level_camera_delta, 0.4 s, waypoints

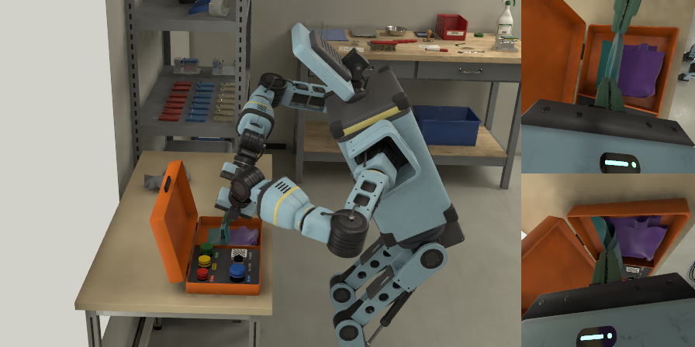R -74 955 1856, -31 82 -47, 94 35 -1, 2. L -76 955 1755, -30 83 47, 94 35 -2, 2. Base. Camera 1052, 1 41 91, 100 -3 0

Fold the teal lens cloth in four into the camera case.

R534528501501501502499 L533527497499500502498 B500500500
